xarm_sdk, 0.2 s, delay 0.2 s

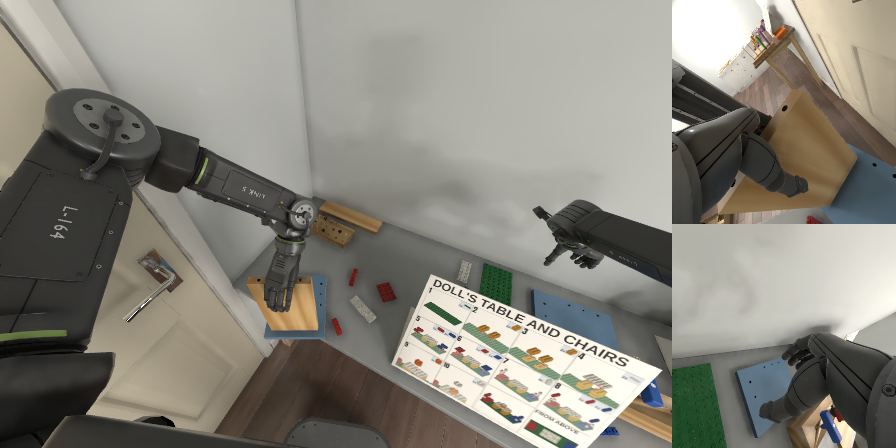R 565 -532 1004, -1 -5 -100, 26 -96 5, 64, tips 13 1 104, 17 78 105, 3 77 105, -11 78 102, -23 79 90. L 389 167 1012, 0 0 -100, 97 -23 0, 62, tips 13 -2 104, 17 -77 106, 4 -77 105, -10 -78 103, -23 -78 91. Base. Camera 134 8 1533, 68 8 -73, 12 -99 0
right.set_servo_cartesian([564.8, -532.4, 1003.8, 177.1, 1.3, 15.0])
right.set_gripper_position(673)
right.move_thumb(12.6, 1.1, 104.1)
right.move_index(17.3, 77.7, 104.8)
right.move_middle(3.3, 77.3, 104.9)
right.move_ring(-10.9, 77.6, 102.3)
right.move_little(-22.9, 78.7, 90.3)
left.set_servo_cartesian([388.7, 167.2, 1011.8, -180.0, 0.3, 77.0])
left.set_gripper_position(650)
left.move_thumb(12.8, -2.5, 104.5)
left.move_index(17.5, -76.8, 105.5)
left.move_middle(3.5, -76.6, 105.0)
left.move_ring(-10.0, -77.5, 102.6)
left.move_little(-23.5, -78.0, 90.7)
base.move(0.0, 0.0, 0.0)

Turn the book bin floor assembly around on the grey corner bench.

right.set_servo_cartesian([564.8, -532.3, 1003.9, 177.1, 1.3, 15.0])
right.set_gripper_position(671)
right.move_thumb(12.4, 1.2, 104.1)
right.move_index(17.4, 77.7, 104.8)
right.move_middle(2.6, 77.7, 105.5)
right.move_ring(-10.9, 77.8, 102.3)
right.move_little(-22.8, 79.3, 89.9)
left.set_servo_cartesian([387.9, 167.6, 1011.9, -180.0, 0.2, 77.0])
left.set_gripper_position(493)
left.move_thumb(14.8, -16.5, 104.5)
left.move_index(17.5, -63.8, 105.5)
left.move_middle(3.6, -64.6, 105.0)
left.move_ring(-10.0, -64.5, 102.5)
left.move_little(-24.5, -76.0, 90.6)
base.move(-0.1, 0.0, 0.0)
